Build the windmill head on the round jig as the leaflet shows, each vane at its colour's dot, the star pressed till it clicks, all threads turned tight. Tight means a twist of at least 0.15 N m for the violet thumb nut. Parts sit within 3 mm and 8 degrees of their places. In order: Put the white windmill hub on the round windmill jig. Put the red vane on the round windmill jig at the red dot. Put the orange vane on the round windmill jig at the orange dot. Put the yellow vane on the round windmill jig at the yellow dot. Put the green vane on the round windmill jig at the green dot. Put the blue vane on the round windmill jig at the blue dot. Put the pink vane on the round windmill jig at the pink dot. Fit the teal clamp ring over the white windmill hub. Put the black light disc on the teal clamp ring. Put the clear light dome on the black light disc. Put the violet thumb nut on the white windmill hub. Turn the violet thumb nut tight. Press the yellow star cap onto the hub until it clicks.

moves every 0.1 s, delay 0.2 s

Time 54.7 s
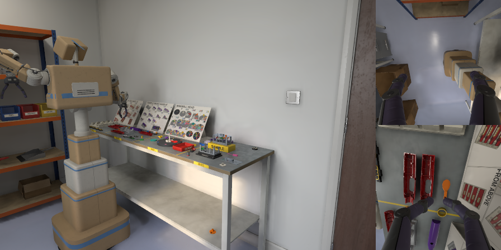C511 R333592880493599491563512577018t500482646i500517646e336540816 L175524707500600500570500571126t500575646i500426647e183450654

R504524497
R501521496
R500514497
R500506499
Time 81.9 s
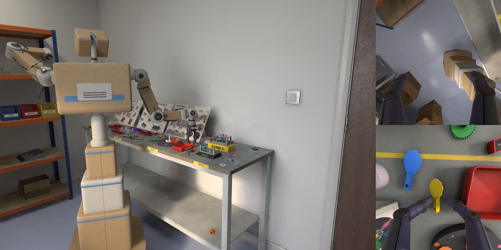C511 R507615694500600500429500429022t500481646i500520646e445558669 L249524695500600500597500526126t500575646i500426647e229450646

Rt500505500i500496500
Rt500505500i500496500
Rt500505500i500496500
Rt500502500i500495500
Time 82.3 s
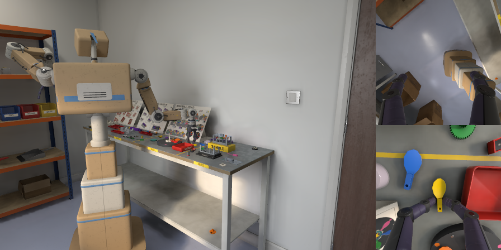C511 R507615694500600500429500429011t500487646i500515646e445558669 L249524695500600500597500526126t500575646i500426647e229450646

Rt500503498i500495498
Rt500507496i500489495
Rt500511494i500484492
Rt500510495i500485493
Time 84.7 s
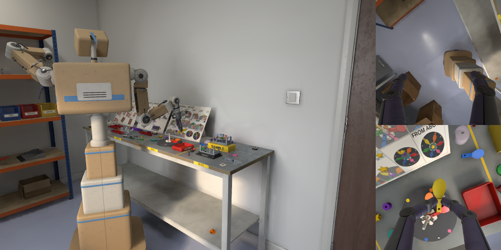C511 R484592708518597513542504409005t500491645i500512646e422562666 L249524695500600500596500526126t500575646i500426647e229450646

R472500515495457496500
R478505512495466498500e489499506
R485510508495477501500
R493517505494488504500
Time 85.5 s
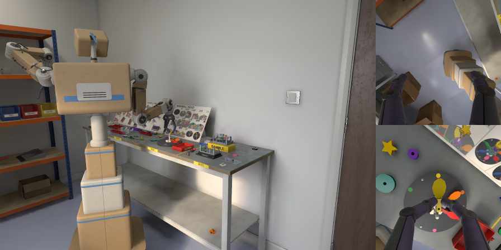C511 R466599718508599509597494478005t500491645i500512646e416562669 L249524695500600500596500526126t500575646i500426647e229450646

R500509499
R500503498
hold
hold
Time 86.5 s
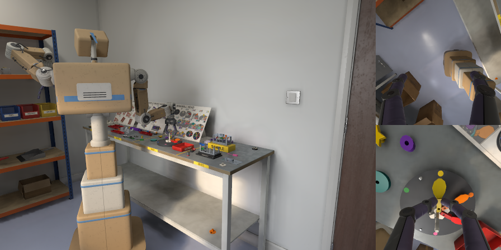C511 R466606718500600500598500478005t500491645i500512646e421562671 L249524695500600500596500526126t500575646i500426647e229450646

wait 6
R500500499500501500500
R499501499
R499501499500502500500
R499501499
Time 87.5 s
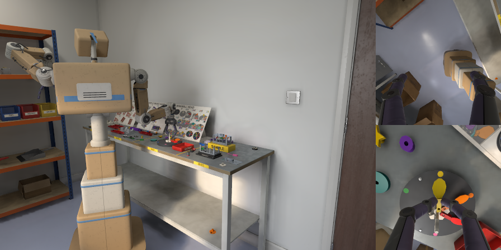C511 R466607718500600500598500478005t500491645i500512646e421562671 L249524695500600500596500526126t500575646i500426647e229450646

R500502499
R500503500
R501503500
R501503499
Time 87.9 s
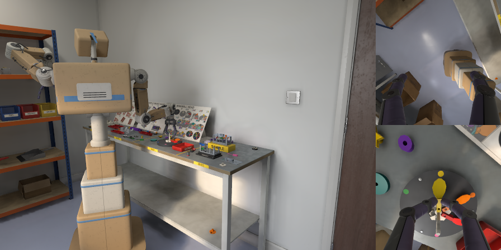C511 R466608718500600500597500476005t500491645i500512646e421562670 L249524695500600500597500526126t500575646i500426647e229450646

R500503499
R500503499
R500503499
R501503499
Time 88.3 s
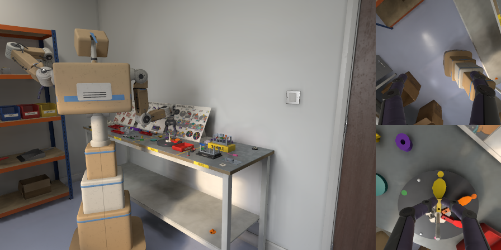C511 R466610718500600500597500476005t500491645i500512646e421562670 L249524695500600500597500526126t500575646i500426647e229450646

R500502499
R500501499
hold
R501501499
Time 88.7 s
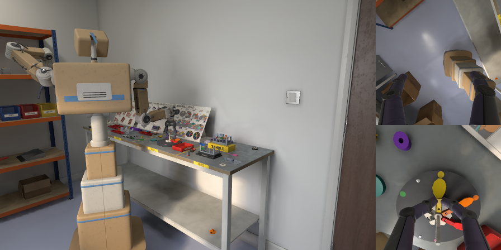C511 R466611718500600500597500476005t500491645i500512646e422562669 L249524695500600500597500526126t500575646i500426647e229450646

hold
R500499499
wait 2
R501499499
hold
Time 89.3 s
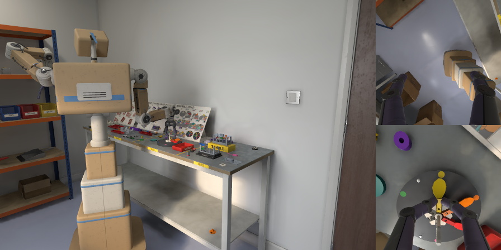C511 R466611718500600500597500476005t500491645i500512646e421562669 L249524695500600500596500526126t500575646i500426647e229450646

hold
Rt500507497i500489496
Rt500503499i500496499
Rt500499500i500501500
Rt500497500i500503500
Rt500496500i500504500
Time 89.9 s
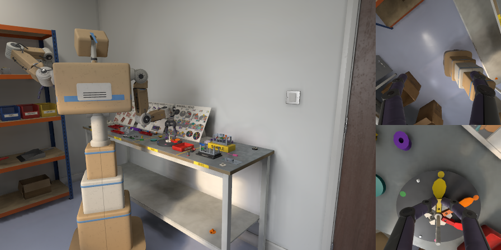C511 R466611718500600500597500476006t500490646i500513646e421562669 L249524695500600500597500526126t500575646i500426647e229450646

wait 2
Ri500502500
Rt500499500
R501497499
R500493499t500499500
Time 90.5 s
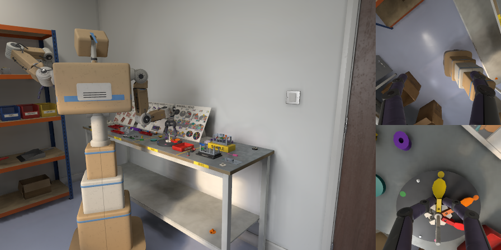C511 R466611718500600500597500476013t500486646i500516646e422562669 L249524695500600500596500526126t500575646i500426647e229450646

R500485499503500498500t500498500i500498500
R500476499506500495500t500498500i500499500
R498467499510499493500t500498500
R495463500512497491500
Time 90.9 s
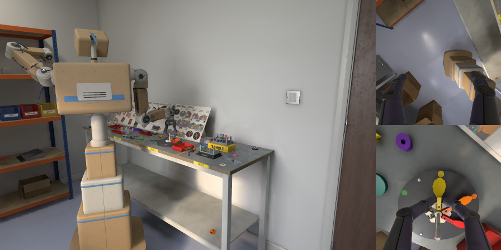C511 R466608718501600501597500476015t500485646i500517646e421562669 L249524695500600500597500526126t500575646i500426647e229450646

R489466504510490491500
R484475508507485493500
R488487507503489497500e499500492
R496495503501496499500e515502484
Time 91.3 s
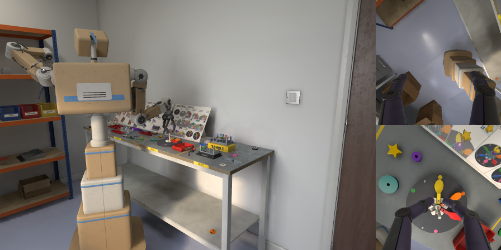C511 R465596719511598514597492479016t500483646i500516646e413562666 L249524695500600500597500526126t500575646i500426647e229450646

R501499500500499500500e525503480
Re528502481
Re530500483
Re531499484
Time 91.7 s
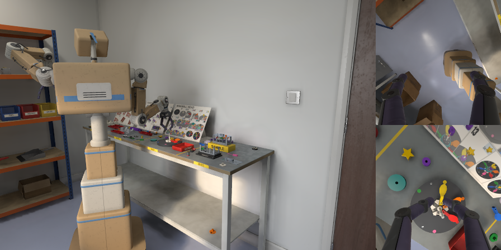C511 R461591722514597520599488491017t500483646i500516646e416562660 L249525695500600500597500526126t500575646i500426647e229450646

R495499502500495500500t500499500i500501500e527498490
R480500510499483500500e513499500
R464500517497470499500e501500508
R454500519497463497500e492501510
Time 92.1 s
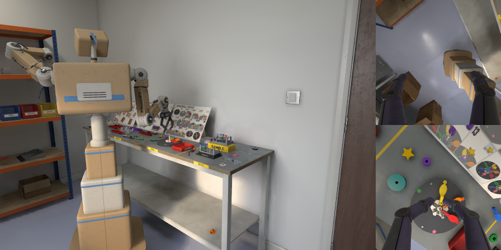C511 R460592722513597520599488493017t500483646i500516646e428562654 L249524695500600500596500526126t500575646i500426647e229450646

R452500516499462497500e489502508
R449499513500462497500e487502507
R448498510500461497500e490501507
R448498507500461497500e491500506
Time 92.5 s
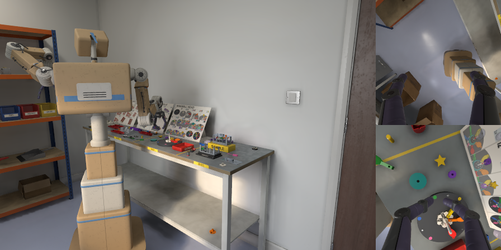C511 R446592729508598520593485533018t500482646i500517646e428562656 L249525695500600500597500526126t500575646i500426647e229450646

R448499505500460497500
R449500505499461497500
R452503506497462497500
R462510506492470497500
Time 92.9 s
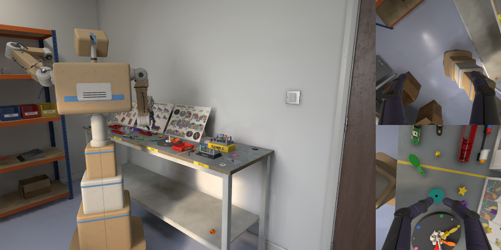C511 R421592733501598522556481581018t500482646i500517646e425562658 L249524695500600500597500526126t500575646i500426647e229450646

R471517506488477497500
R484522505487487497500
R493523503488494497500
R499519500493498499500
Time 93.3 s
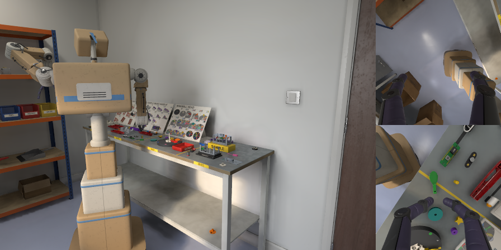C511 R405597736498599511514489598018t500482646i500517646e419562667 L249525695500600500597500526126t500575646i500426647e229450646

R501511499
R501505499
R501501499500500500500
hold
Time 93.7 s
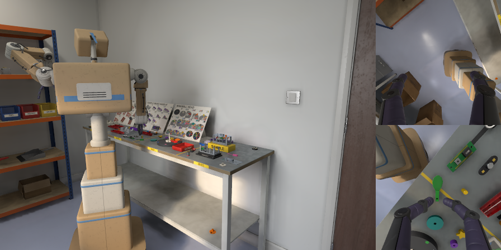C511 R403605737500600500508500600018t500482646i500517646e418562672 L249525695500600500597500526126t500575646i500426647e229450645

hold
hold
R501501499501500500500
R501503498502500500500
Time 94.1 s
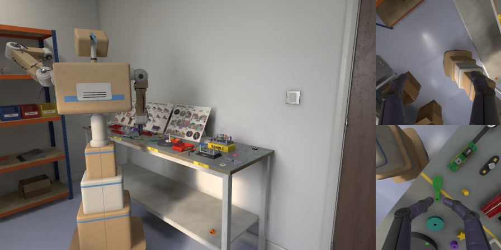C511 R402605737500600499508501600018t500482646i500517646e418562672 L249525695500600500596500526126t500575646i500426647e229450646

R501507497501500500500
R501511497499500500500
R501515498
R500516499
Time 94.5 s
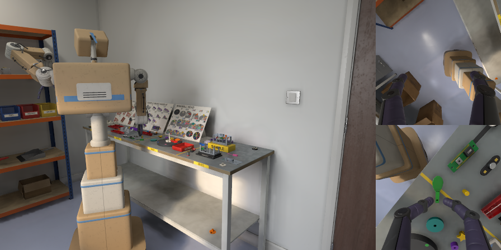C511 R402607736500600501508499600018t500482646i500517646e418562671 L249524695500600500597500526126t500575646i500426647e229450646

R501513499
R501510499
R501506499
R501503499
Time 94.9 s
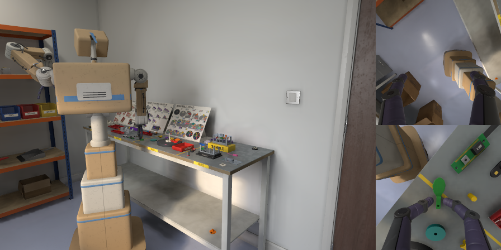C511 R402613736501600499508501600018t500482646i500517646e419562670 L249525695500600500596500526126t500575646i500426647e229450646

hold
hold
Rt500504500i500496500
hold
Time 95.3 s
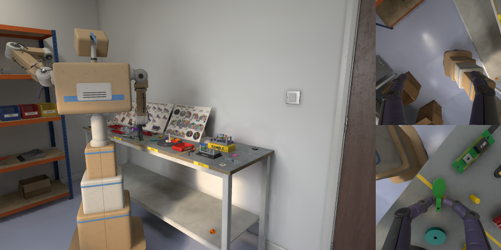C511 R402615736500600500508500600018t500482646i500517646e419562670 L249524695500600500597500526126t500575646i500426647e229450646

Rt500504500i500496500
Rt500504500i500496500
Rt500504500i500496500
Rt500504500i500496500
Rt500501499i500497499
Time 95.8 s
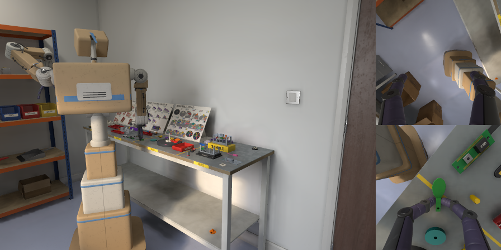C511 R402615736500600500508500600010t500487646i500513646e419562670 L249525695500600500597500526126t500575646i500426647e229450646

Rt500505497i500492496
Rt500509495i500486493
Rt500510495i500485493
Rt500510496
hold
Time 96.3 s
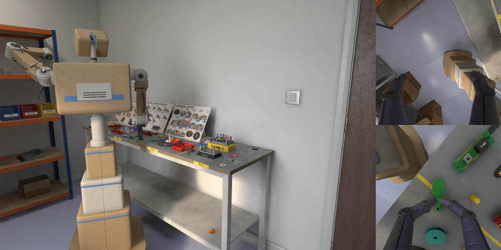C511 R402615736500600500508500600006t500489645i500511646e419562670 L249525695500600500596500526126t500575646i500426647e229450646

hold
R501497500
R501494500
R500487499
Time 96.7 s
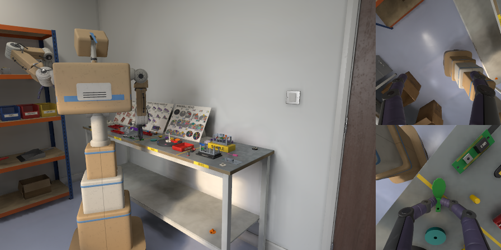C511 R402615736500600500508500600005t500489645i500511646e419562670 L249525695500600500597500526126t500575646i500426647e229450646

R500479499501500501500
R501470499506500502500
R502464498511500503500
R502463497512500503500
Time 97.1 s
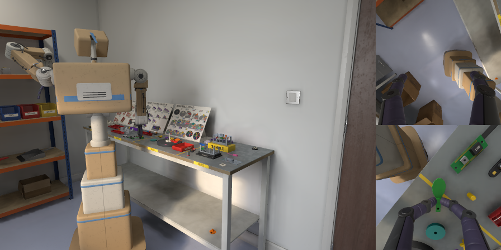C511 R402612736500600500508500600005t500489645i500511646e418562670 L249525695500600500597500526126t500575646i500426647e229450646

R501466498511500503500
R501474499509500502500
R501483499506500502500
R501492499
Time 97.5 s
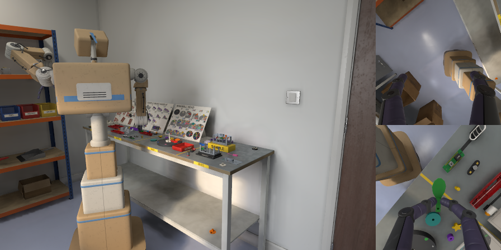C511 R402596736496599516508484598005t500489645i500511646e419562664 L249524695500600500596500526126t500575646i500426647e229450646

hold
R501499499
hold
B499500500
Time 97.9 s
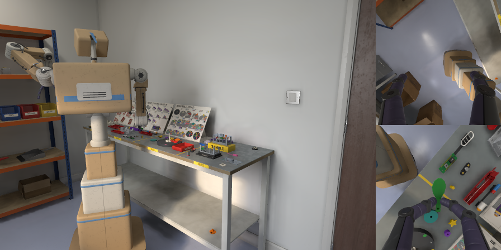C511 R402592736494598521509479597005t500489645i500511646e419562663 L249525695500600500596500526126t500575646i500426647e229450646

B494496500
B484490500
B471483500
B461477500
B452471500
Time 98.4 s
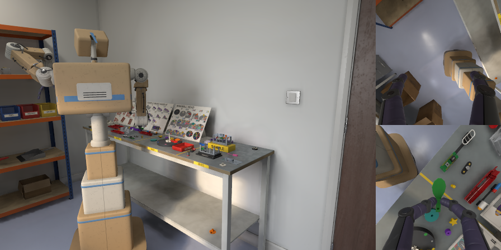C511 R404592734495598521508479598005t500489645i500511646e422562660 L250525693500600500596500526126t500575646i500426647e232450643

B447468500
B444466500
B445467500
B450470500
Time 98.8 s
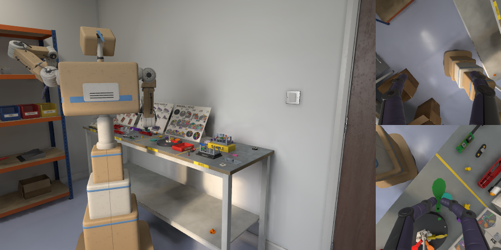C511 R421592718494598521509479597005t500489645i500511646e437562645 L267524677500600500597500526126t500575646i500426647e247450628

B455473500
B465479500
B475485500
hold
